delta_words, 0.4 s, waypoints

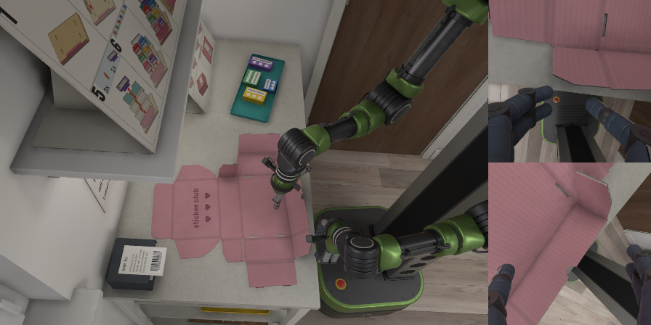R 203 927 535, 31 89 33, 58 -45 68, 126, tips 0 -75 146, 12 74 146, -12 74 146. L 284 970 370, -11 98 16, -6 -17 98, 38, tips 0 28 145, 12 -28 147, -12 -28 147. Base. Camera 1823, 6 83 55, 100 -7 0

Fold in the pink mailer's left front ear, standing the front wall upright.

R right 1 down 41 near 4 tipaway 1 cw 1 tipleft 1t500500500i500500500m500499500 L right 3 down 9 away 4 tipaway 0 open 2t500501500i500500501m500500501 B500500500
